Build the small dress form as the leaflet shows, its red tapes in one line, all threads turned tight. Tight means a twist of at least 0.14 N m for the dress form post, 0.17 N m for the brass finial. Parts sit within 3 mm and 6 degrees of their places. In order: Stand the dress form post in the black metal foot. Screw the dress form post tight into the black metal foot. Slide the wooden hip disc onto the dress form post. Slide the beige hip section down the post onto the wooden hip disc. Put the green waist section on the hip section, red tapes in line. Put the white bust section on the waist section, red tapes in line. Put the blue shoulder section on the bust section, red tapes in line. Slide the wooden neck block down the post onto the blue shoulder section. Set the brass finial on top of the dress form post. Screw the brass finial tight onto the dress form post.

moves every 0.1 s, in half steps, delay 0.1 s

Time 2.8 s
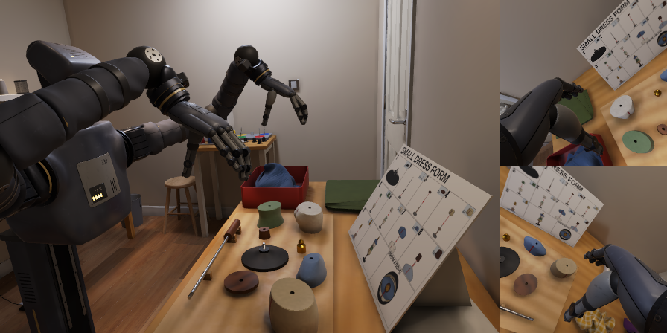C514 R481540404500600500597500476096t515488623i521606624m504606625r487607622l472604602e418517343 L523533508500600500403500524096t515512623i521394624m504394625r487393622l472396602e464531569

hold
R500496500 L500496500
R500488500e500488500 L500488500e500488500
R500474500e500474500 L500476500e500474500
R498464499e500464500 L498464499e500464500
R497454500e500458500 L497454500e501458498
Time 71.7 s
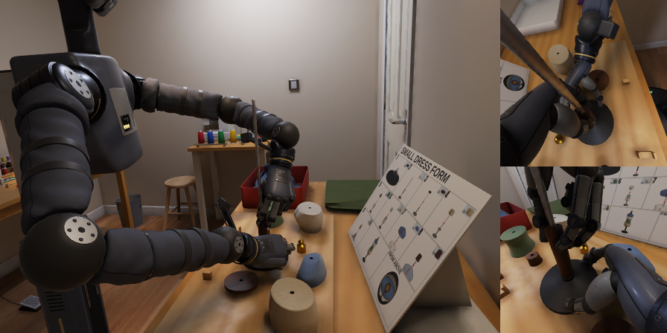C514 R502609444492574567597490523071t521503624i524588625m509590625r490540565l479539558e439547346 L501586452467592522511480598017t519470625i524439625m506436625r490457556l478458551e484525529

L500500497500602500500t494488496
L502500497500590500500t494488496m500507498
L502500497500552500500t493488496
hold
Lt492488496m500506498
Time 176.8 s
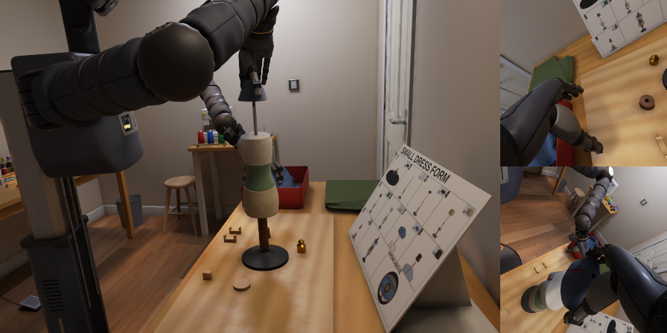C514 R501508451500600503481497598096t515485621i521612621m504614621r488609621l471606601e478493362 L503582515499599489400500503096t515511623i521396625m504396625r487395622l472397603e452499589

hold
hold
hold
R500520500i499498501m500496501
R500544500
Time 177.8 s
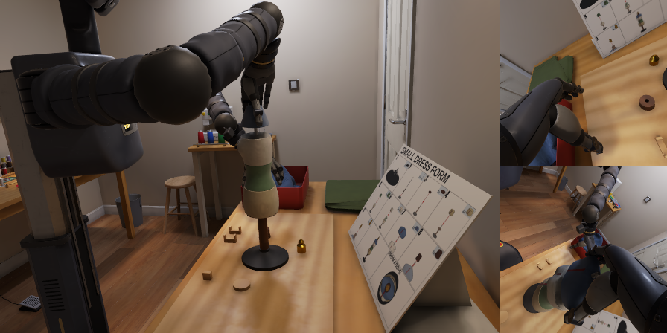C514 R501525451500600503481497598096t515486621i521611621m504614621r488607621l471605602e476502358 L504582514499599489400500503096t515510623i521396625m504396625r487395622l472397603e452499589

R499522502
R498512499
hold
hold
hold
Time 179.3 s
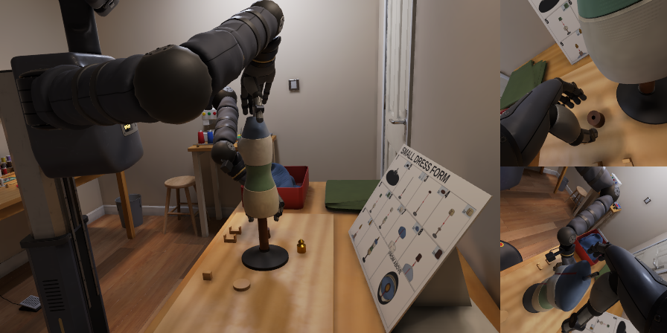C514 R501515451500600503479497598096t515474615i521619616m503621617r488620614l472615594e477497360 L502599482499599490400500504054t515487625i521418625m504417625r487418622l473417609e476516561

R520438467500488500500 Lt500501500i500501500
R537492433500488500500
R550532413499488502500
R554552408497490500500e482526474
R550562413497490500500e479526472
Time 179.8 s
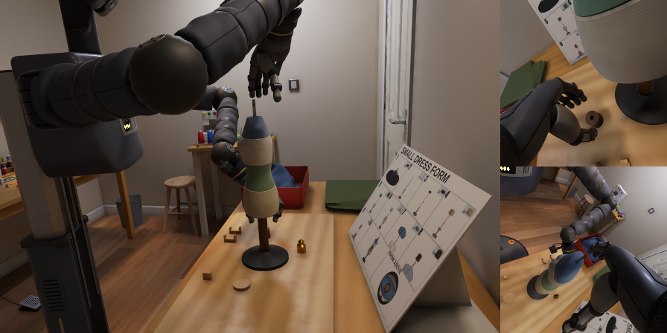C514 R511513433500600503469497595096t515474615i520622614m504621617r488621613l472614595e475498357 L502599482500599489400500504054t515487625i521419625m504418625r487418622l473417609e476516562

R545568416498488499500e482528474
R537574420498488499500e481528478
R530582423497488500500
R525588429498488499500
R517594433498488499500
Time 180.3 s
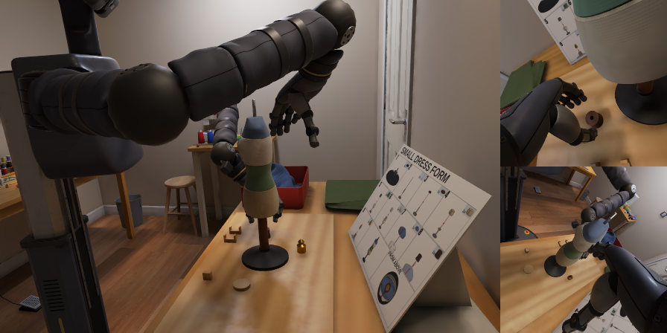C514 R521535411500600502458498591096t515474615i521620615m504621617r488621613l472614595e470507351 L502599482500599489400500504054t515487625i521419625m504418625r487418622l473417609e476516562

R511598438498488499500
R509598442498488499500e484530491
R509600442498488499500e489524494
R509600444498488499500
R507598450498490499500
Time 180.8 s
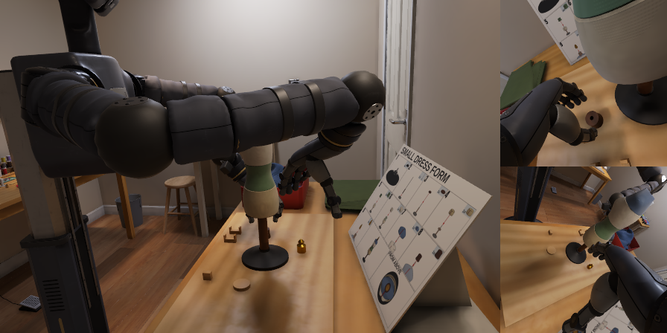C514 R523563395500600501448499585096t515474615i521620615m504621617r488621613l472614595e466516350 L502599482500599489400500504054t515487625i521419625m504418625r487418622l473417609e476516562

R504588461498490499500
R504576475498492499500
R501560488498494499500
R500532497
hold
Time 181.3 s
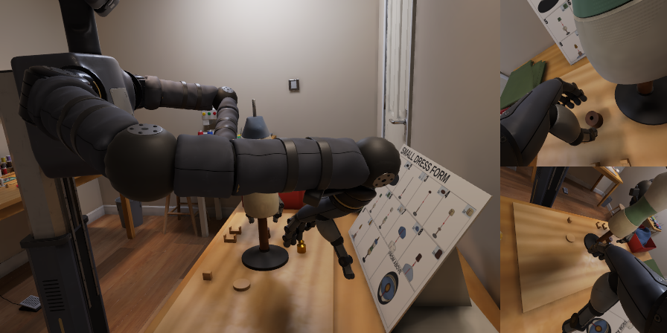C514 R524581388500600501442500582096t515474615i521620615m504621617r488621613l472614595e467523352 L502599482500599489400500504054t515487625i521419625m504418625r487418622l473417609e476516562

R499500502500500500500
hold
L500502500
L500516500
L500530500
L502536501
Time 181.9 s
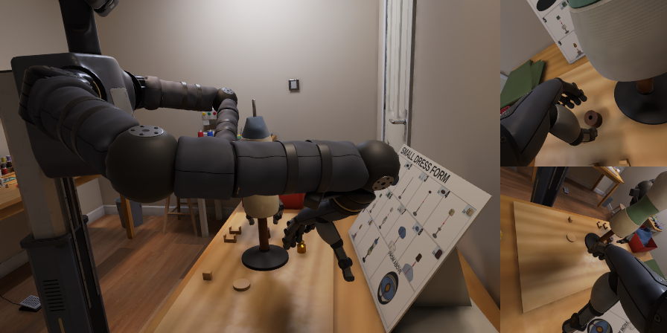C514 R524582388500600501442500582096t515474615i521620615m504621617r488621613l472614595e467523352 L502603482500599489400500504054t515487625i521419625m504418625r487418622l473417609e475519561

L500536500
L499530502
L499522502
L500512500
Le504496495
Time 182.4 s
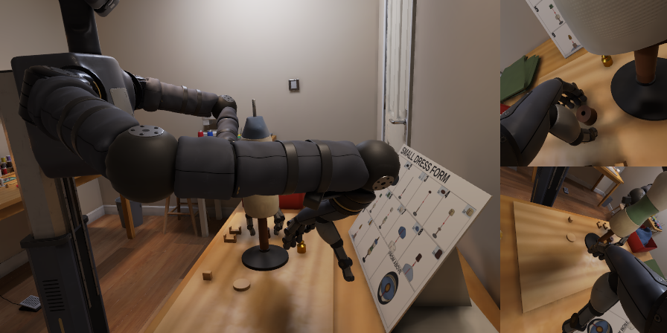C514 R524581388500600501442500582096t515474615i521620615m504621617r488621613l472614595e467523352 L502610483500599489400500504054t515487625i521419625m504418625r487418622l473417609e474524560

hold
R500500500
Lt500496500i500504500m500504500r500504500l500505500
Lt500488500i500512500m500512500r500512500l500513500
Li500512500m500512500r500512500l500513500
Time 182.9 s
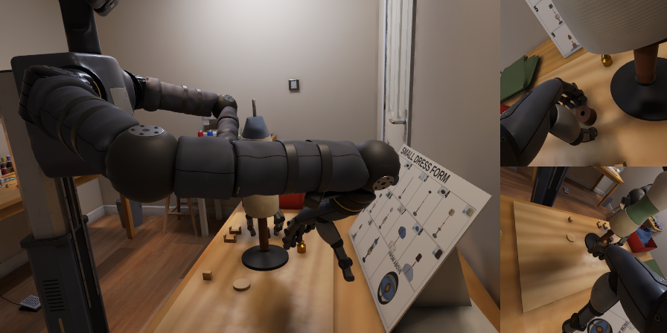C514 R524581388500600501442500582096t515474615i521620615m504621617r488621613l472614595e467522352 L503610482500599489400500504049t515485625i521421626m504420625r487421622l473420609e475523560

Lt500489500i500512500m500512500r500512500l500507500
Lt500497500i500506500m500505500r500506500l500505500
Lt500500499i500501500m499500500r500506500l500505500
Lt500495498i500502499m500500499
Lt501490498i500504499m500502499
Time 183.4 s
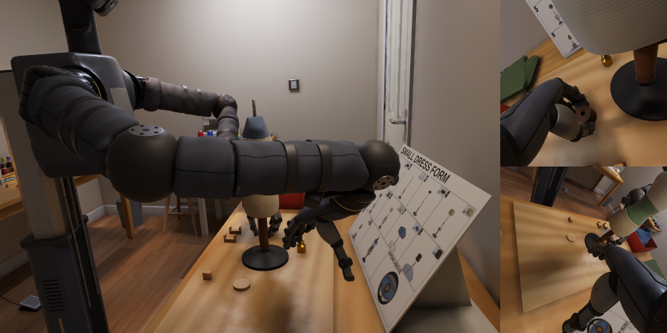C514 R524581388500600501442500582096t515474615i521620615m504621617r488621613l472614595e467522352 L503610482500599489400500504030t515477624i521432626m504432626r487436622l472433609e475523560

Lt501488498i500506498
Lt501490498m500503499
Lt501490498i499508498m500505499r500501500l500502500
Lt501493499i499506499m500504499
hold
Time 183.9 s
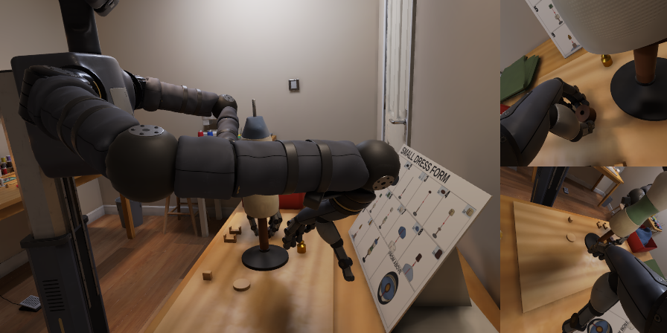C514 R524581388500600501442500582096t515474615i521620615m504621617r488621613l472614595e467522352 L503610482500599489400500504027t515474624i521432625m504432625r487438622l472436609e475523560

L499496502
L500474500i500505499
L500446500
L500420500e505448514
L503400500e505432514
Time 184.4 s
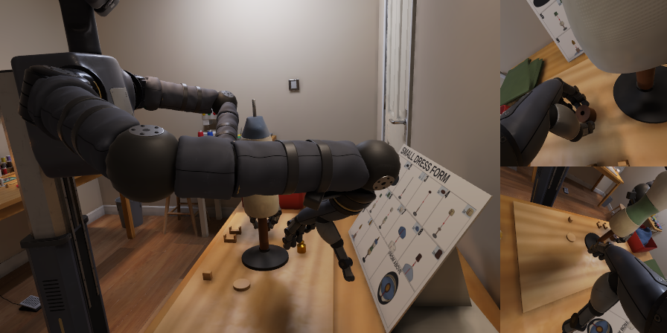C514 R524581388500600501442500582096t515474615i521620615m504621617r488621613l472614595e467522352 L502601482500599489400500504028t515475624i521433626m504432625r487438622l472437609e475520561

L504390498500504500500e501424516
R500500500 L505388496500506500500t501490498i500506499e497422518
Re500500500 L506388495502508501500t501489497i500507498e492424514
L508386493502510501500t501488497e490422510
L504386491500510500500t501491498i499506498e486424509
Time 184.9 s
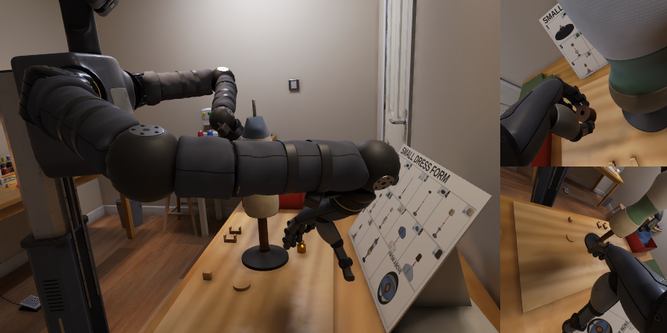C514 R524581389500600501442500582096t515474615i521620615m504621617r488621613l472614595e467522352 L504571482499599490400500509027t515475624i521433626m504432625r487438622l472437609e475500565

L502388487500508500500t501493499i499505499e485428506
L499388484e487432498
L498388483e486434495
L493390480t500492498e486436489
L491390478499496502500e486438482
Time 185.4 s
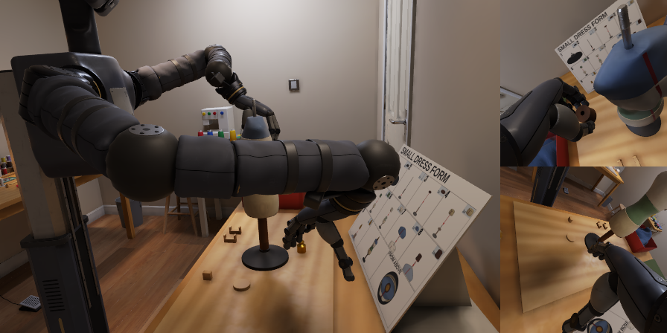C514 R524581388500600501442500582096t515474615i521620615m504621617r488621613l472614595e467522352 L504539478499599490401500513028t515475625i521433626m504432625r487438622l472437609e471480566

L491388478500492500500e486436479
L492390477500492500500e486440475
L492394467500492500500e490442463
L493402455500492500500e495446449
L498430436500494500500e507456433
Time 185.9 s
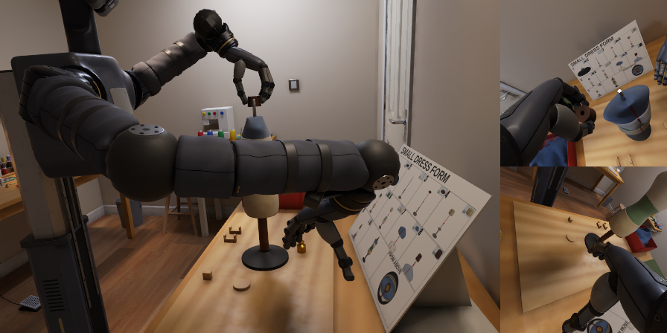C514 R524581389500600500442500582096t515474615i521620615m504621617r488621613l472614595e467522352 L501507468500599489400500505028t515475624i521433626m504432625r487438622l472437609e467460556

L501462421500496500500e516468422
L503490425e518482426
L503506442500498500500e515494444
L503508470
hold
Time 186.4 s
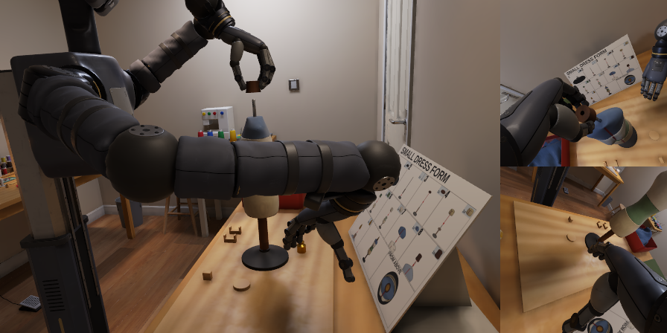C514 R524582388500600501442500582096t515474615i521620615m504621617r488621613l472614595e467522352 L502503452500599490400500503028t515475624i521433626m504432625r487438622l472437609e470455540

hold
hold
hold
L498504499
L498510499
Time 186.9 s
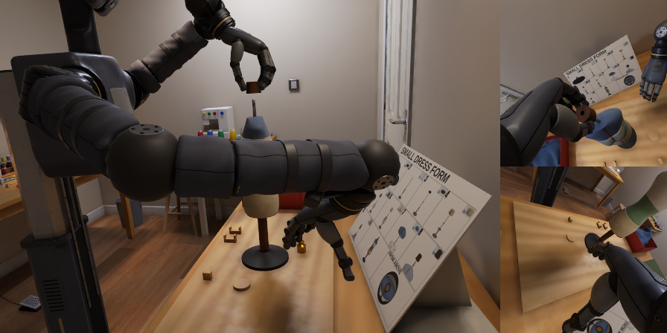C514 R524581388500600501442500582096t515474615i521620615m504621617r488621613l472614595e467522352 L502503452500599489400500503028t515475624i521433626m504432625r487438622l472437609e471455539

L497512500
L497510500
L500510500
L500512500
L500512500
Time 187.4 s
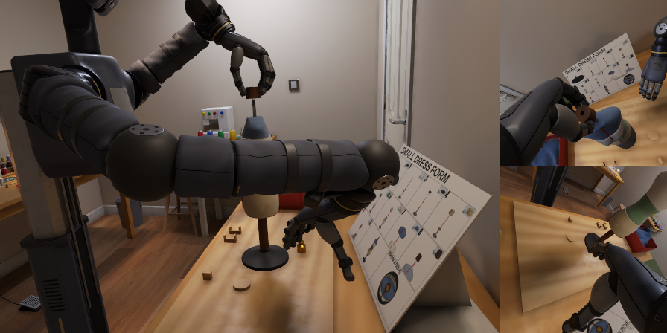C514 R524581388500600501442500582096t515474615i521620615m504621617r488621613l472614595e467522352 L501506452500599489400500503028t515475624i521433626m504432625r487438622l472437609e472456539

L500510500
L499508502
hold
hold
hold
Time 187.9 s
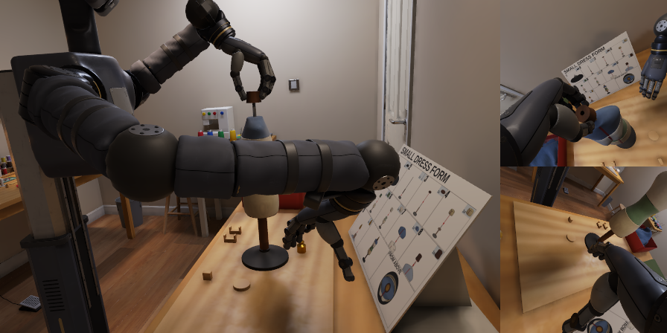C514 R524581388500600501442500582096t515474615i521620615m504621617r488621613l472614595e467522352 L501508452500599489400500503028t515475624i521433626m504432625r487438622l472437609e472457539

L500522500
L500542500
L500542500
L500530500
L500516500
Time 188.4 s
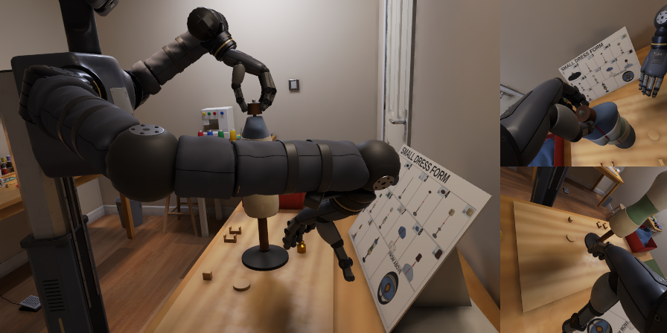C514 R524581388500600501442500582096t515474615i521620615m504621617r488621613l472614595e467522352 L501516452500599489400500503028t515475624i521433626m504432625r487438622l472437609e474460539

hold
L499502502t501490498i500506498
Lt501489498i500507498
hold
Lt501492498i500505499
Lt500497500i500502500m500501500
Lt500501500i500499500m500499500r500499500l500499500
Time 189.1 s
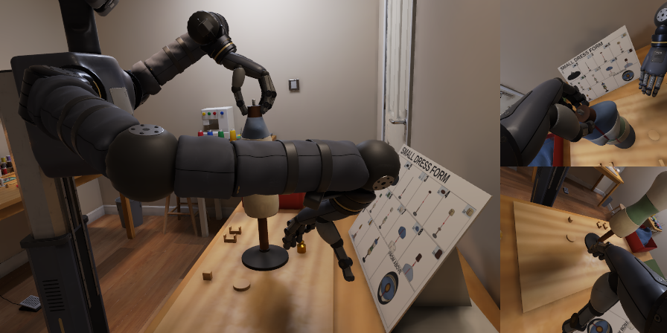C514 R524581388500600501442500582096t515474615i521620615m504621617r488621613l472614595e467522352 L501517452500599489400500503028t515475624i521433625m504432625r487438622l472437609e474461539

Lt500502500i500498500m500498500r500497500l500497500
Lt500503500i500497500m500496500r500496500l500496500
Lt500504500i500496500m500496500r500495500l500495500
Lt500511500i500489500m500489500r500486500l500485500
Lt500509500i500490500
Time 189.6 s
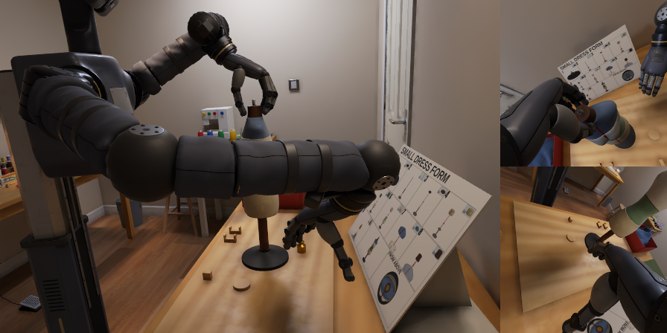C514 R524581388500600501442500582096t515474615i521620615m504621617r488621613l472614595e467522352 L501517452500599489400500503037t515480624i521428625m504428625r487433622l472431609e475461539

Lr500488500l501491500
Li500497500l500495500
hold
Ll500498500
L500494500500502500500e494492501
